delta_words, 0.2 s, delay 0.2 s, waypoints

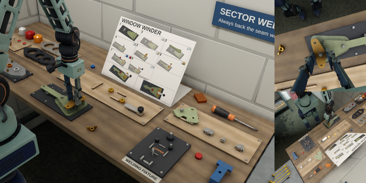R -231 731 979, 0 100 0, -79 0 62, 36. Base. Camera 798, 2 58 82, 100 -4 0

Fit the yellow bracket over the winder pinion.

R down 9 close 10 B500500500
